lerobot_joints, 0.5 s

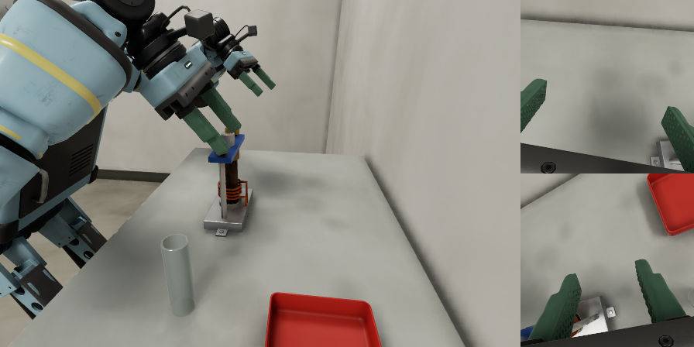R joints 94 43 -41 120 -117 103 68, 530 -211 1118, 58 15 -80, -10 -96 -25, 53. L joints 81 47 -31 125 -127 95 38, 543 249 1118, 72 -16 -67, -22 -97 0, 110. Torso joints 432. Base. Camera 628 -630 1251, -10 90 -42, 99 11 1
{"right_j1.pos": 93.7, "right_j2.pos": 43.1, "right_j3.pos": -41.4, "right_j4.pos": 119.8, "right_j5.pos": -116.9, "right_j6.pos": 103.0, "right_j7.pos": 68.3, "right_grip.pos": 48, "left_j1.pos": 81.3, "left_j2.pos": 47.4, "left_j3.pos": -30.6, "left_j4.pos": 125.1, "left_j5.pos": -126.6, "left_j6.pos": 95.0, "left_j7.pos": 38.1, "left_grip.pos": 100, "t1.pos": 432.3, "forward.pos": 0.0, "left.pos": 0.0, "turn_left.pos": 0.0}

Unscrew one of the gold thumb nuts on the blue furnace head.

{"right_j1.pos": 112.2, "right_j2.pos": 32.4, "right_j3.pos": -61.9, "right_j4.pos": 105.2, "right_j5.pos": -98.1, "right_j6.pos": 106.3, "right_j7.pos": 115.1, "right_grip.pos": 46, "left_j1.pos": 81.1, "left_j2.pos": 47.5, "left_j3.pos": -30.5, "left_j4.pos": 125.1, "left_j5.pos": -126.6, "left_j6.pos": 94.9, "left_j7.pos": 38.1, "left_grip.pos": 100, "t1.pos": 432.8, "forward.pos": 0.0, "left.pos": -0.1, "turn_left.pos": 0.0}
